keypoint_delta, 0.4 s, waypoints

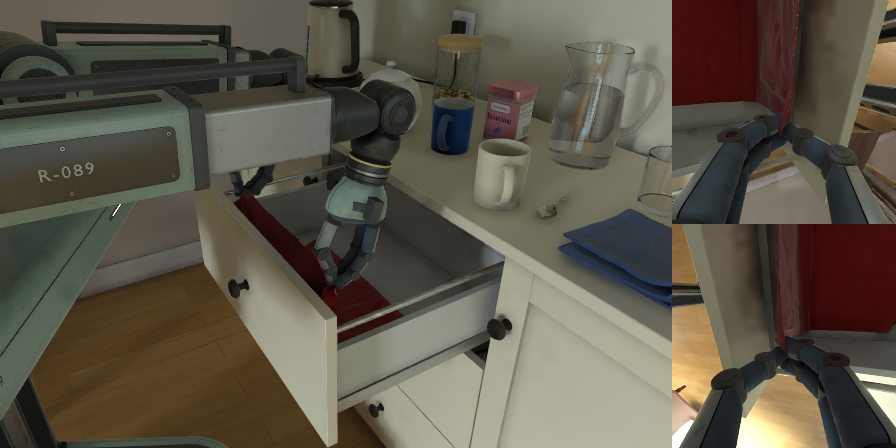R -1 441 628, -26 95 -15, 82 30 49, 0, tips 0 -6 146, 12 4 148, -12 2 147. L -183 453 934, -38 90 -22, -77 -44 -46, 0, tips 0 7 146, 12 -4 148, -12 -4 148. Camera 1225, 0 50 87, 100 0 0

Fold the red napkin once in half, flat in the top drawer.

R517534510529511518530506518t500508497i500492496m500494497 L512531511531517512541513518t500492497i500508497m500507497
